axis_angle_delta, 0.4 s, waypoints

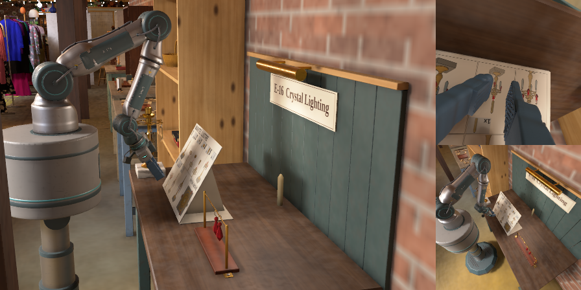R 409 3 96, 53 6 -84, 20 96 20, 23. Base. Camera -264 -1781 681, 45 86 -24, 89 -46 0

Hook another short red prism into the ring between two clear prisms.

position: -2.7 -16.5 0.1; rotation: 0.68 -0.34 -0.65 22.5; gripper: 2.3
